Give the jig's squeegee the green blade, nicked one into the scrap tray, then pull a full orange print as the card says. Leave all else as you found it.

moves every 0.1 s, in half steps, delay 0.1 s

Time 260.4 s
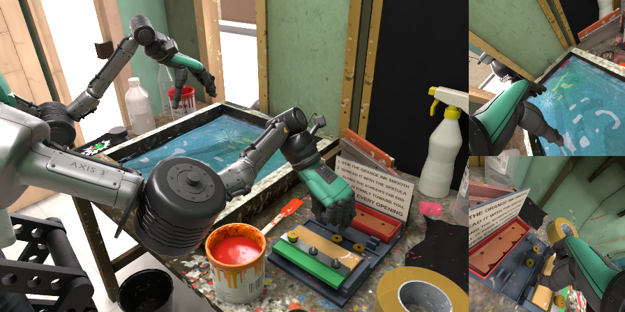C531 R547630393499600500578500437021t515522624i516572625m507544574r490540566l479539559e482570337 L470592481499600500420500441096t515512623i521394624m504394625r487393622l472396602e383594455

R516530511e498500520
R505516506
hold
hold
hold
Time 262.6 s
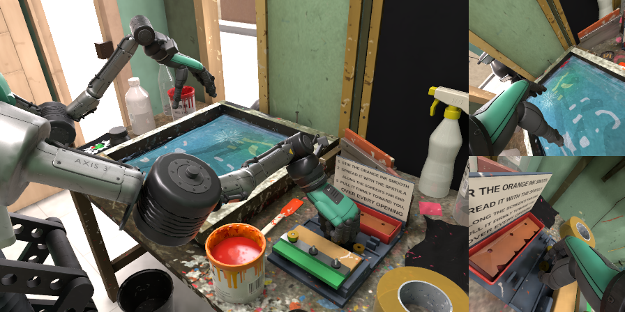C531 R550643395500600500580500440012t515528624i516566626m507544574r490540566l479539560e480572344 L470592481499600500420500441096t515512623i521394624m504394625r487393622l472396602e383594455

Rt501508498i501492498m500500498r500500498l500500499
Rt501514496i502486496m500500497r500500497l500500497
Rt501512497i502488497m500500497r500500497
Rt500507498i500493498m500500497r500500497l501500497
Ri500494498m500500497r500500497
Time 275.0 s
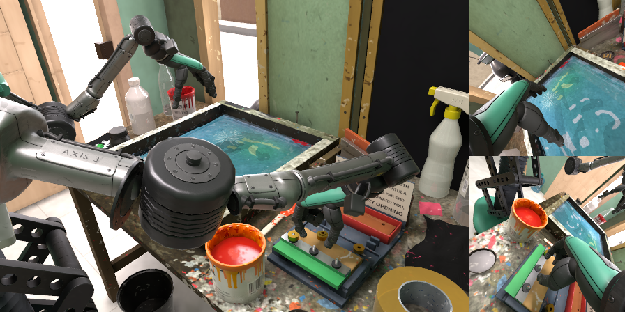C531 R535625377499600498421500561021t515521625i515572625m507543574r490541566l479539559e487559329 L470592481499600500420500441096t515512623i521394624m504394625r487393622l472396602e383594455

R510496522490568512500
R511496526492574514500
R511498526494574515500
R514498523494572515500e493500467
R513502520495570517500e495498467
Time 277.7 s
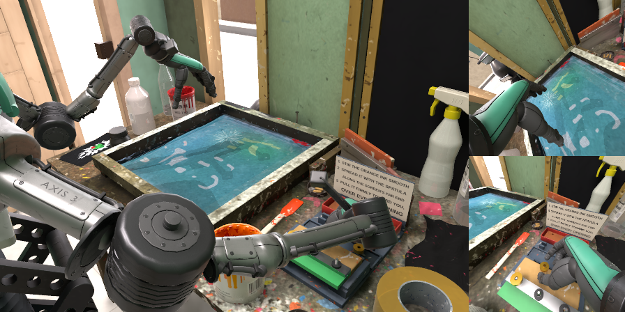C531 R541634389457585531560500580018t515524625i515570625m507543574r490541566l479539559e480567314 L470592481499600500420500441096t515512623i521394624m504394625r487393622l472396602e383594455

hold
hold
Rt500506500i500496500
hold
Rt500506500i500495500
Rt499504500i500495500
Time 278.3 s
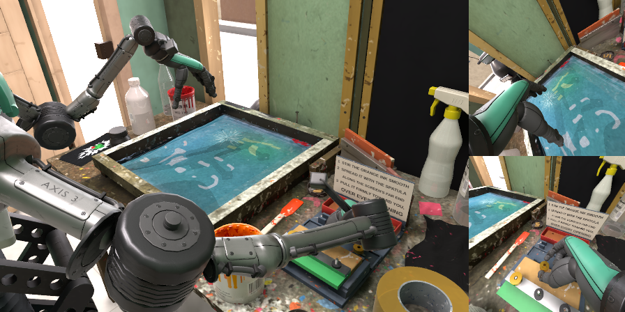C531 R541634389457585531560501580012t516528625i515566625m507543574r490541566l479539559e480567315 L470592481499600500420500441096t515512623i521394624m504394625r487393622l472396602e383594455

Rt499503499i500497499
Rt500509497i501492498m500500498r500500499l500500499
Rt500510497i501492498m500500497r500500497l501500497
Rt500507498i501494498m500500497
Rm500500497r500500497l501500497
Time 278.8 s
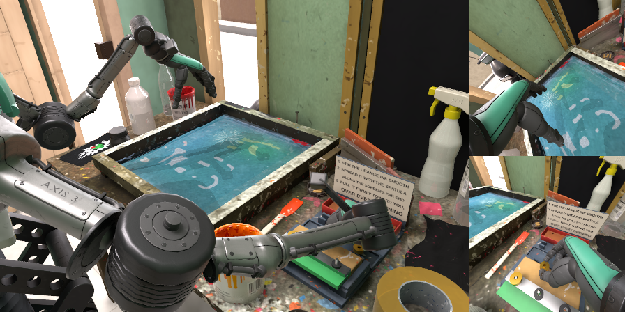C531 R541634389457585531560501580007t515531624i515564625m507544572r490541564l479539557e480567315 L470592481499600500420500441096t515512623i521394624m504394625r487393622l472396602e383594455

Ri501494498m500500497r500500497l500500498
Rm500500497l500500498
Rt501506499m500500497r500500497l500500498
hold
R500498500m500500497r500501497l500501498
R500494500501500498500
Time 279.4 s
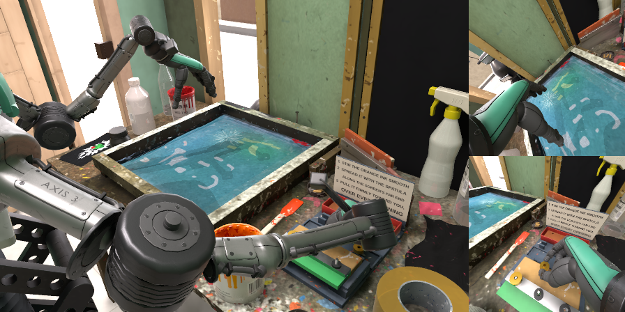C531 R541634389457585531560500580007t515531624i515564625m507544567r490541559l479539554e480567315 L470592481499600500420500441096t515512623i521394624m504394625r487393622l472396602e383594455

R500490500499500496500
R498484499495502494500t501507498m500501498r499501499l500501499
R498482499489508488500
R497482497479518479500
R494486498473526473500
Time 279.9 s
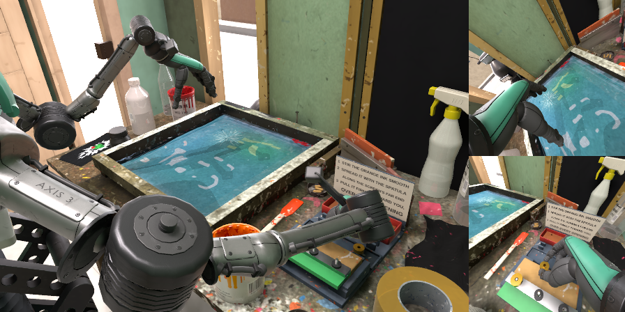C531 R542632389462588529562500579008t515532624i515564625m507545564r490542557l478541552e480565310 L470592481499600500420499441096t515512623i521394624m504394625r487393622l472396602e383594455

R492488498471528471500t501507498i501493498e503444461
R492490500471528471500t501509498i501491498r500501499
R494492498467530471500t501511497i501489497
R498494501460534472500t502513496i502488496
R504494501457538470500t502514496i502486496l500501499
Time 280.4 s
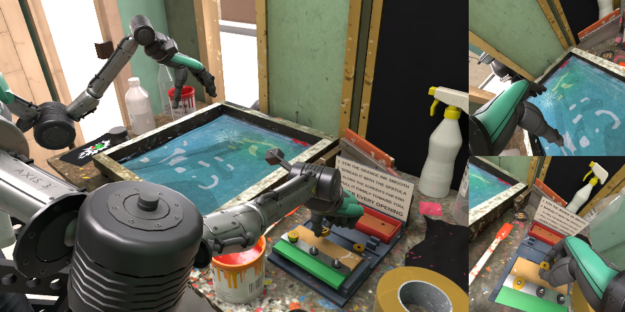C531 R541629387491599510579501562007t515532624i515563625m507545563r490543556l478541552e481554302 L470592481499600500420500441096t515512623i521394624m504394625r487393622l472396602e383594455

R504496501450536471500t501514495i502487496
R504500501446534471500
R504504501447528476500t498490503i498509503m499499508r500498507l501498506
R504504501467516486500
R501502498485506495500
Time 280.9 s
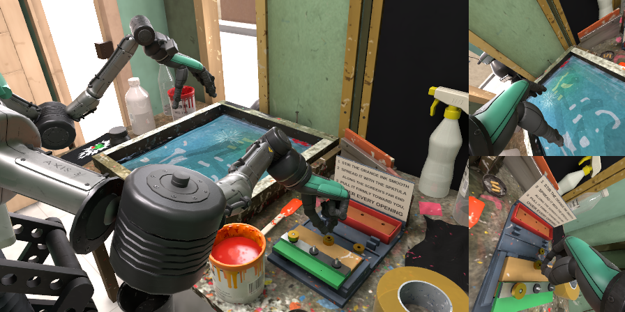C531 R542629386513594467593500536000t516541622i517555623m507544565r490542558l478541552e485559316 L470592481499600500420500441096t515512623i521394624m504394625r487393622l472396602e383594455

Rr500500502
Rm500500502r500500502l500500502
Rt500499500m500500502r500500502
Rt500498500i500501500m500500502r500500502
R508498500504508501500t500492500i500507500m500500502l500499501
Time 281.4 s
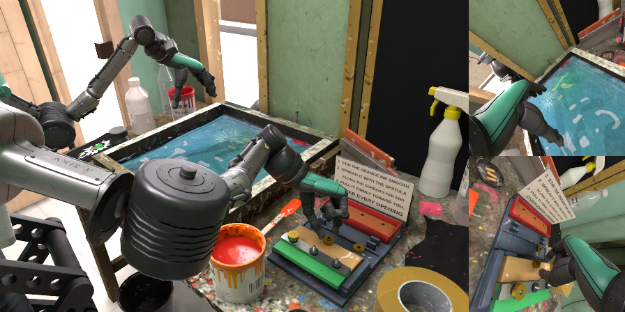C531 R542629386514591461594500533006t515532624i515562625m506543572r490541565l478540558e485559319 L470592481499600500420500441096t515512623i521394624m504394625r487393622l472396602e383594455

R517494499510520503500t500490500i500510500r500499501
R532492499518536503500
R542490498524550505500
R549492498529558502500
R548494500530562498500
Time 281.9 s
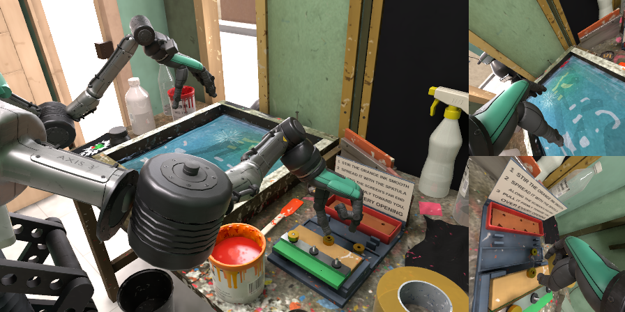C531 R549627386501596472600500505021t515522624i515572625m506543574r490540566l478539559e485560323 L470592481499600500420500441096t515512623i521394624m504394625r487393622l472396602e383594455

R543504502528564496500
R537514503529564492500e500510544
R526528504524558490500
R518532503515548492500
R508532502508534494500
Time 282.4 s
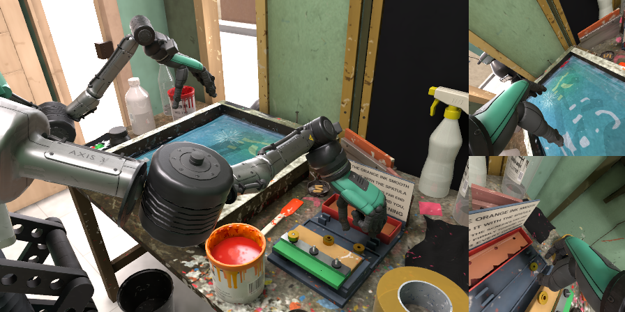C531 R559631387498600498587500452021t515522624i515573625m506543574r490540566l478539559e485563334 L470592481499600500420500441096t515512623i521394624m504394625r487393622l472396602e383594455

R504526501503520497500
R500514500500510500500
hold
R501498498
hold
hold
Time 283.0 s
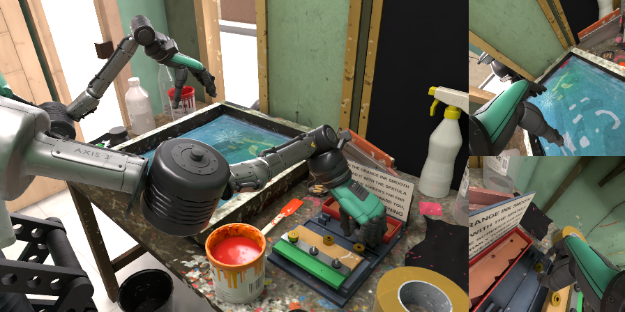C531 R560636388500600500580500440021t515522624i515573625m506543574r490540566l478539559e484566341 L470592481499600500420500441096t515512623i521394624m504394625r487393622l472396602e383594455

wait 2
R500508500t500502500i500497500
R500518500t500506499i500496499l501500500
R499528502t500502500i499499500
R499530502t500503500i500497500
R500522500t501508498i501491498m500500498r500501498l500500498
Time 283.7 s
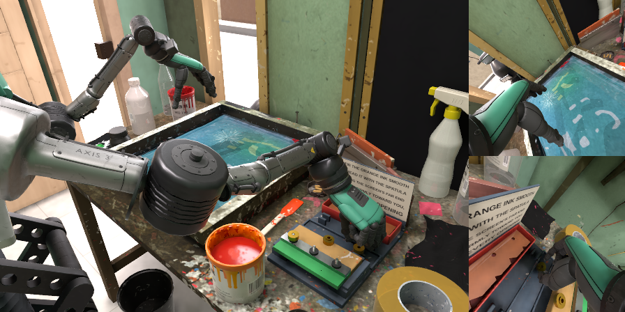C531 R560640388499600500580500440017t515525624i515570625m506543574r490540566l479539559e483567343 L470592481499600500420500441096t515512623i521394624m504394625r487393622l472396602e383594455

R500512500t500501500i500499500m500501500r500501500l500500501
Rt500496501m500500501r500500501l500500501
R501502498i499505501
hold
Rt500499500
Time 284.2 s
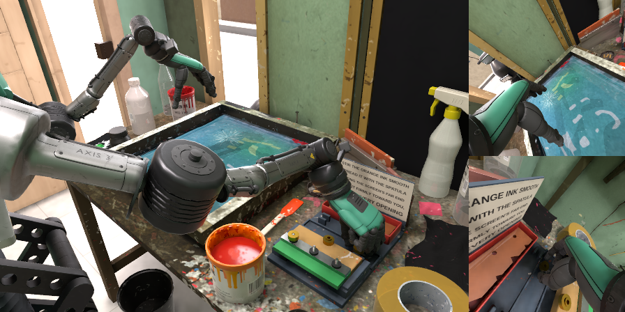C531 R560643388500600500580500440017t515524625i515569625m506543574r490540566l479539560e482568345 L470592481499600500420500441096t515512623i521394624m504394625r487393622l472396602e383594455

Rt500504500i500498500
Rt500506500i500496500
Rt500506500
Rt500504500i500496500
Ri500496500
Ri500496500
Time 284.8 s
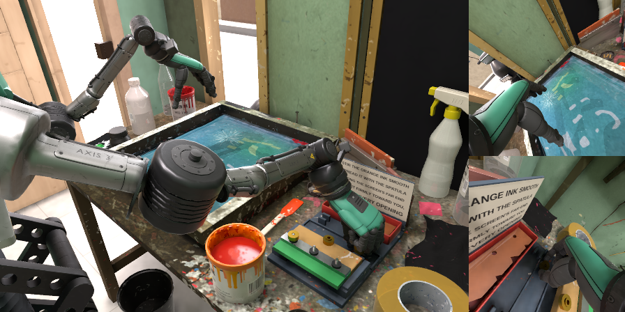C531 R560643388500600500580500440009t515530625i515566625m506543574r490540566l479539560e482568345 L470592481499600500420500441096t515512623i521394624m504394625r487393622l472396602e383594455

Rt500506498i500495499m500500499r500500499l500500499
Rt501513496i502490497m500500497r500500497l501500497
Rt501518494i502485495
Rt501516495m500500497r500500497l501501497
Rt501516495i502484495m500500497r500500497l501500497
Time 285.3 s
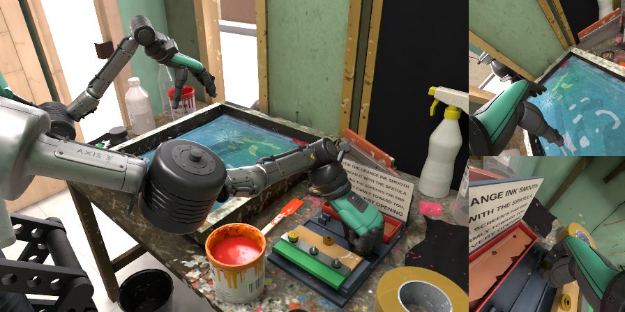C531 R560643388500600500580500440006t515533624i515564625m506543572r490540564l479539557e482568345 L470592481499600500420499441096t515512623i521394624m504394625r487393622l472396602e383594455

Rt502516495m500500497r500500497l500500498
Rm500500497r500500497l500500498
hold
R500492500m500500497r500501497l500501498
R500484500500496500500
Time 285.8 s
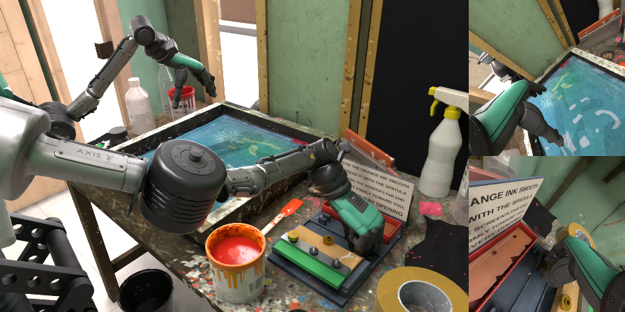C531 R560643388500600500580500440006t515533624i515563625m507544568r490540560l479540554e482568345 L470592481499600500420499441096t515512623i521394624m504394625r487393622l472396602e383594455

R498470499501482498500m500500497r500501498l500501498
R496460499501462498500
R495454494500430500500m500501498r500501499l500501499e513474400
R492454493502400501500e506464381
R484456485502386501500e497460376
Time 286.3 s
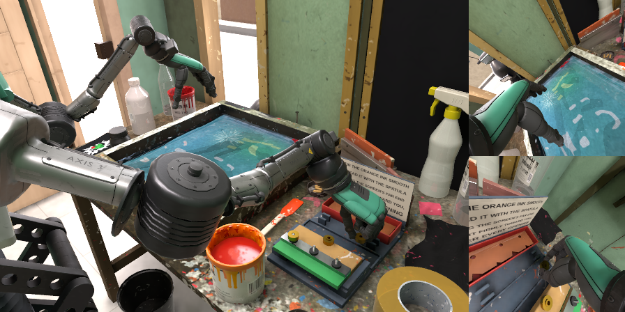C531 R560634387500600499596500474006t515533624i515563625m507544564r490541557l478541551e484565331 L470592481499600500420499441096t515512623i521394624m504394625r487393622l472396602e383594455

R478460481502386501500m500501499r499501499e488458392
R477470479502398501500e488460419
R481478480502412499500e490466443
R483486478502420499500e492478462
R482490476502422501500
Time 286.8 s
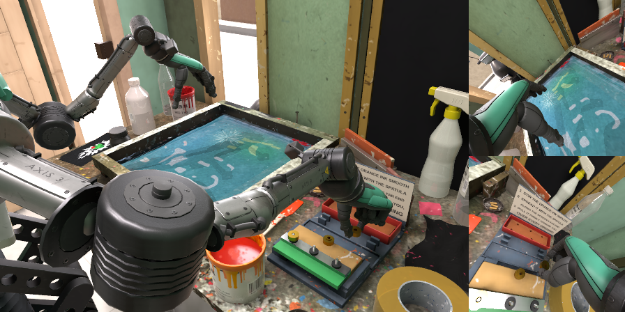C531 R554626382500600499580500560007t515533624i515563625m507545563r490542556l478541551e483555307 L470592481499600500420499441096t515512623i521394624m504394625r487393622l472396602e383594455

R482492476504424501500
R481496473504422501500
R479498471502416501500
R477498470502408501500
R474500467502400501500
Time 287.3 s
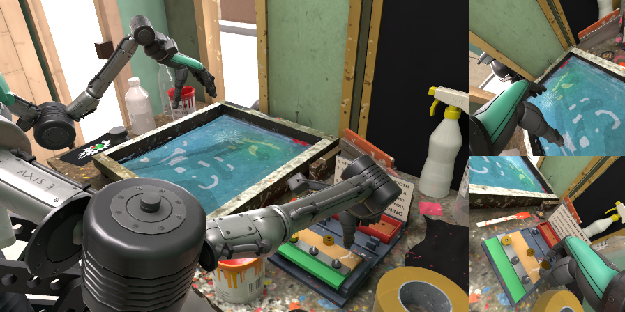C531 R549625375501600499521501598007t515533624i515563625m507545563r490542556l478541551e481555304 L470592481500600500420500441096t515512623i521394624m504394625r487393622l472396602e383594455

R474504467502390501500
R478504475502400501500
R485502487501426502500
R492502491499446502500
R495502494498454499500
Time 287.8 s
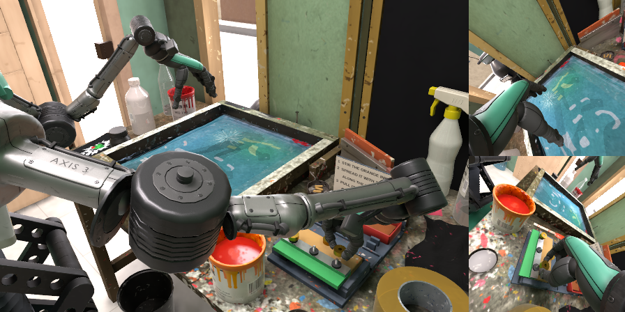C531 R544626369500600501444500583007t515533624i515563625m507545563r490542556l478541551e486559321 L470592481499600500420499441096t515512623i521394624m504394625r487393622l472396602e383594455

R497502495498456499500
R497502497498462499500
R496500499499478502500
Re497492530
R498498499e499498502
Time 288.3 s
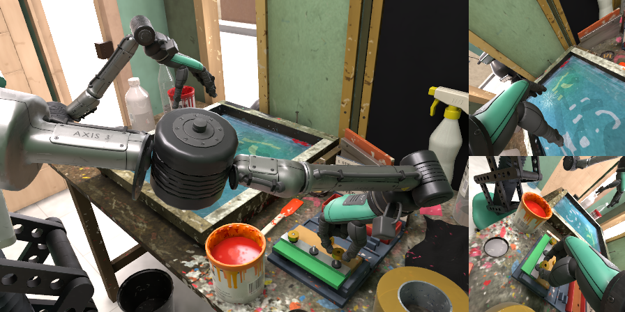C531 R543626368500600501422499562007t515533624i515563625m507545563r490542556l478541551e487556341 L470592481499600500420499441096t515512623i521394624m504394625r487393622l472396602e383594455

R499500498498500499500e500500494
Re498500499
hold
hold
hold
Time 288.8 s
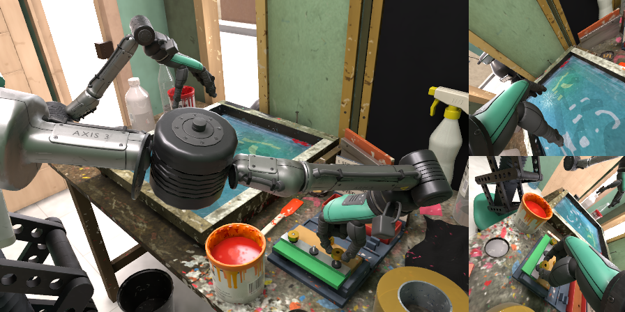C531 R543626368500600500422500562007t515533624i515563625m507545563r490542556l478541551e487556341 L470592481499600500420499441096t515512623i521394624m504394625r487393622l472396602e383594455

R502500501500512500500
R502500499500524500500
R501502496500530500500
R501500498500528500500
hold
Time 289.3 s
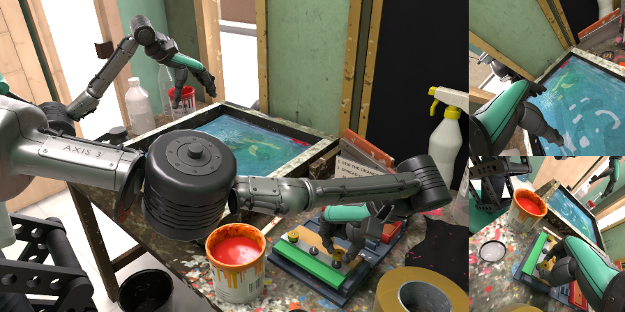C531 R543627368500600499433501574007t515533624i515563625m507545563r490542556l478541551e487558331 L470592481499600500420500441096t515512623i521394624m504394625r487393622l472396602e383594455

R499498502502506501500
R499500502
hold
hold
hold
R498500499
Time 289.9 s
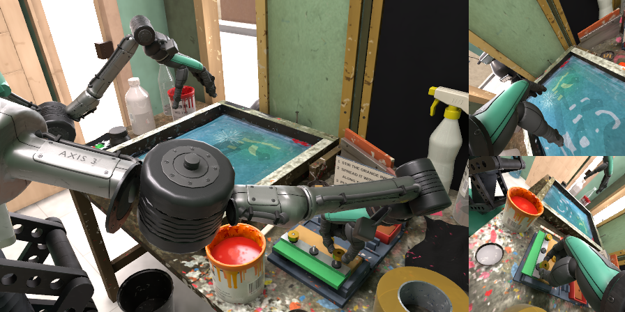C531 R543627368500600500437500577007t515533624i515563625m507545563r490542556l478541551e486559327 L470592481499600500420500441096t515512623i521394624m504394625r487393622l472396602e383594455

R498502501e500494494
R498504501
hold
R499502498
hold
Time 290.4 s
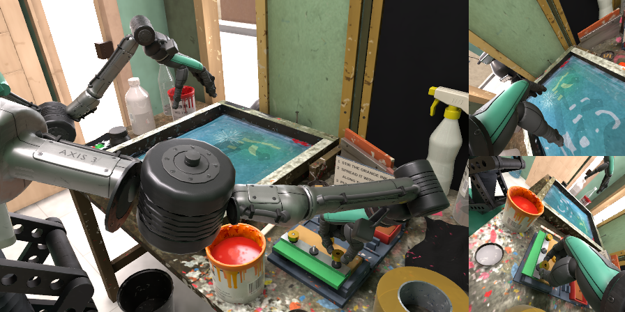C531 R543628368500600500437500577007t515533624i515563625m507545563r490542556l478541551e487558326 L470592481499600500420499441096t515512623i521394624m504394625r487393622l472396602e383594455

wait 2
R500500500
R500502500t501515495i503484494
R500504500
R500504500
R500500500
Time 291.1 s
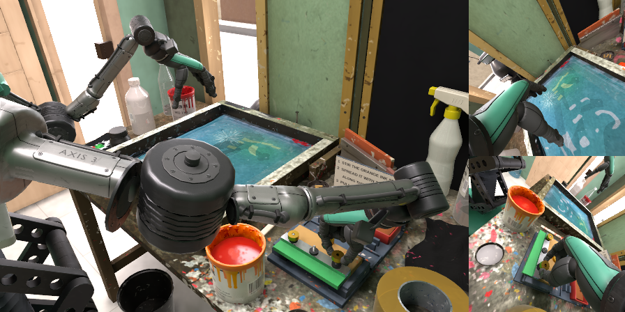C531 R543628368500600500437500577007t515533624i516563625m507545563r490542556l478541551e487559327 L470592481500600500420500441096t515512623i521394624m504394625r487393622l472396602e383594455

hold
hold
hold
hold
hold
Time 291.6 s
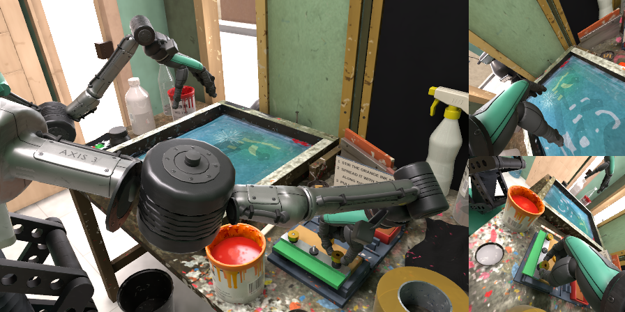C531 R543628368500600500437500577007t515533624i516563625m507545563r490542556l478541551e487559327 L470592481499600500420499441096t515512623i521394624m504394625r487393622l472396602e383594455

hold
hold
hold
R498500499
R498502499
R500504500
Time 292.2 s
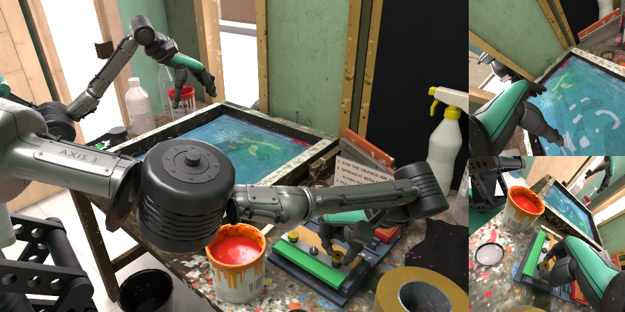C531 R543628368500600500437500577007t515533624i516563625m507545563r490542556l478541551e487559327 L470592481499600500420499441096t515512623i521394624m504394625r487393622l472396602e383594455

R500506500
hold
R500504500
R500504500
hold
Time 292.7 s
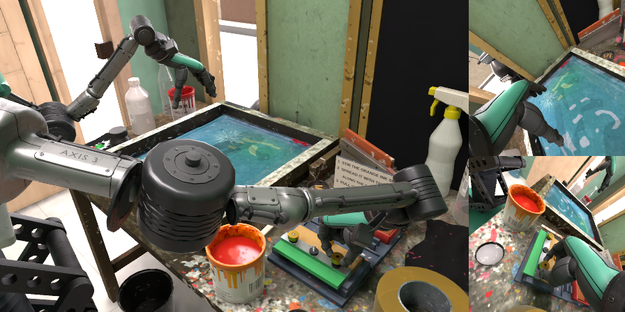C531 R543630368500600500437500577007t515533624i516563625m507545563r490542556l478541551e486559328 L470592481499600500420499441096t515512623i521394624m504394625r487393622l472396602e383594455

R500502500
hold
hold
R501500498498534499500
R501500498498570499500
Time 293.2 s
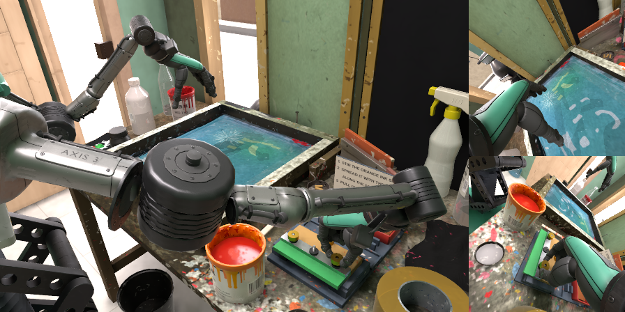C531 R543630368500600500438500579007t515533624i516563625m507545563r490542556l478541551e486559328 L470592481500600500420500441096t515512623i521394624m504394625r487393622l472396602e383594455

R499496496500590500500
R501496498502602501500t503515496i502484495e464476383
R501498498500608500500
R498498499500596500500
R498498499500578500500
